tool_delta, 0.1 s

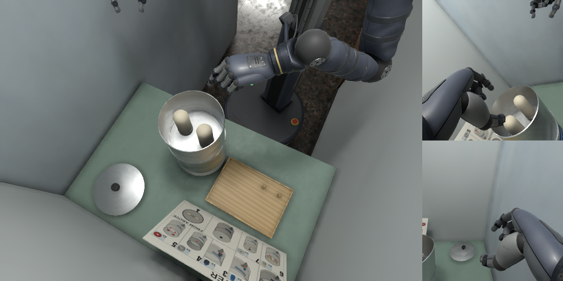R -257 505 581, -4 75 -66, -75 -46 -48, 34, tips 15 13 124, 15 80 125, 6 44 75, -10 40 66, -21 40 59. L -3 553 353, -50 86 -6, 86 51 11, 36, tips 15 -12 125, 15 -81 126, 7 -44 74, -10 -41 66, -21 -39 60. Base. Camera 995, -6 94 34, 100 6 0

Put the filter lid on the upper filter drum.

R481463507498508497501t500499500m500500499r500500499l500500500 L499501500500500500501t500500500i500499500m500500499r500500499l500500500 B500500500
